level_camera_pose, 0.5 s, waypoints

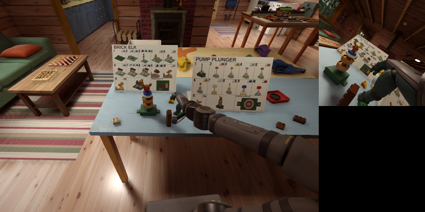R 67 429 478, -29 84 45, -9 -49 87, 60, tips 13 3 105, 20 75 106, 5 76 106. Base. Head -5 42. Camera 1344, 0 67 74, 100 0 0
R517607369471584545491451587060t500500500i500500500m500500500 B500500500 E500500

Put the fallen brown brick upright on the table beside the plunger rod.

R506607369521584550492451587060
